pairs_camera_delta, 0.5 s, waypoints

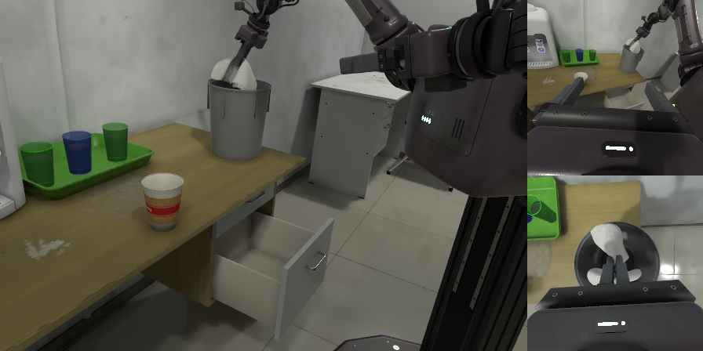R -81 -367 1293, -47 71 53, 45 -32 83, 4. L 161 -158 544, -50 -14 86, 85 -26 45, 110. Camera 1231, 8 -91 -40

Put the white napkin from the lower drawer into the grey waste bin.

R: position x=-16 y=+157 z=+66 rotation rx=-5.6 ry=+3.9 rz=-9.4 grip=-1 | L: position x=+0 y=+0 z=+0 rotation rx=+0.0 ry=+0.0 rz=+0.1
